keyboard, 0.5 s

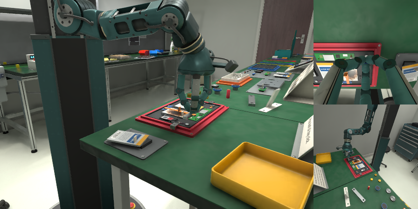R 100 186 544, 0 100 0, -92 0 -40, 1, tips 0 -8 152, 7 4 152, -9 5 152. Base. Camera 1054, 0 31 95, 100 0 0

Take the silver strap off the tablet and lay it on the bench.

> d27 f37 s58 x1 index 1 1 1 middle -1 1 1
